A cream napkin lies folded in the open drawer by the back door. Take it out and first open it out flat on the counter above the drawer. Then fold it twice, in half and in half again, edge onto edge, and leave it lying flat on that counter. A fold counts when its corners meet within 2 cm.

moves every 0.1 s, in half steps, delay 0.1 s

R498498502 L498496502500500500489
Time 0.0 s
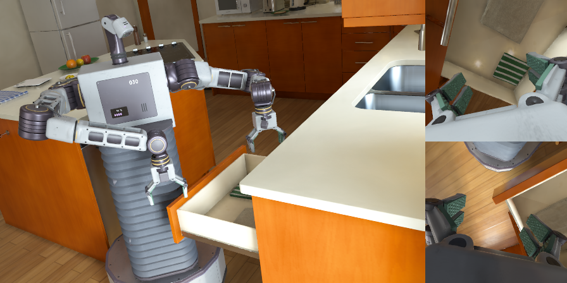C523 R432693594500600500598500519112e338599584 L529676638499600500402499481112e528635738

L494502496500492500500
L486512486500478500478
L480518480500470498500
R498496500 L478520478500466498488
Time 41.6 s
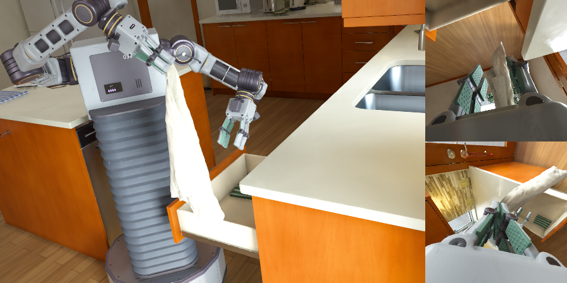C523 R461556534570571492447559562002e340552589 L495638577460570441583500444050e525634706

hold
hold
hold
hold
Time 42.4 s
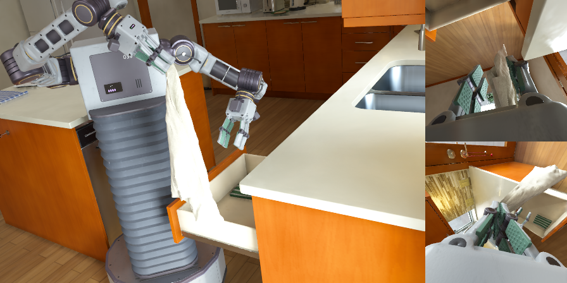C523 R461556534570571492447559562002e340552589 L495638577460570441583500444050e525634706

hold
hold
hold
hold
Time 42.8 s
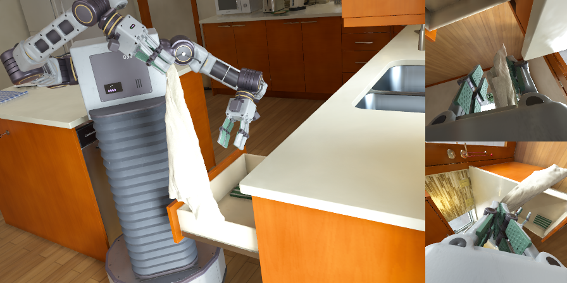C523 R461556534570571492447559562002e340552589 L495638577460570441583500444050e525634706

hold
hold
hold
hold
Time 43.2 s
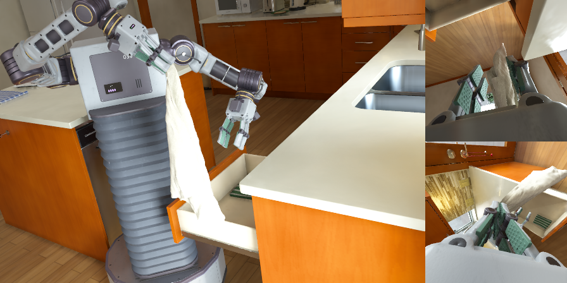C523 R461556534570571492447559562002e340552589 L495638577460570441583500444050e525634706

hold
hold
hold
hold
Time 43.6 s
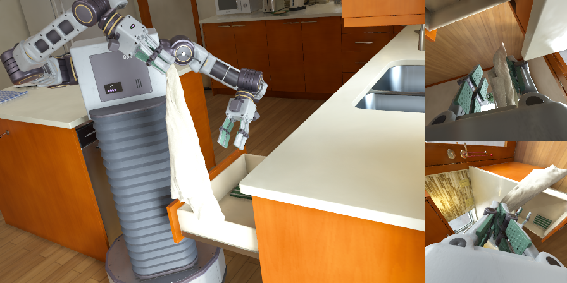C523 R461556534570571492447559562002e340552589 L495638577460570441583500444050e525634706

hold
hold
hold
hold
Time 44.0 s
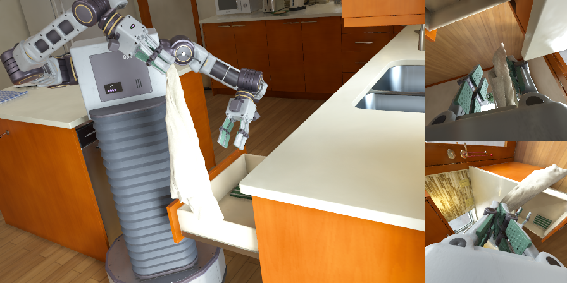C523 R461556534570571492447559562002e340552589 L495638577460570441583500444050e525634706

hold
L498496498
L502492482500510500500e522476474
L505490462500518500497e529468448
L509488452502522500500e519478428
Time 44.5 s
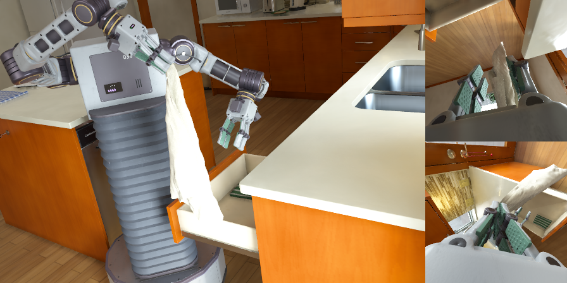C523 R461556534570571492447559562002e340552589 L496638573456570444579500438050e528630701

R496498502 L509490450502524498500e499500420
L509488452500524498500e483516412
L507488452500524498500e471522406
R496496504 L507488448500526498500e464518397
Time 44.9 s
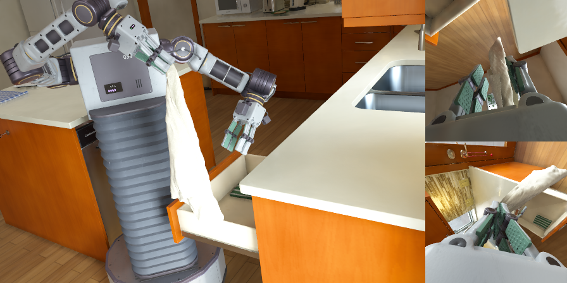C523 R461556534570571492447559562002e340552588 L498637562447571453566500425047e526632683

L507488442500528498496e458510389
L503492442502528498500e462494391
L499492440502528498500e470472394
L495494438502530496500e472458398
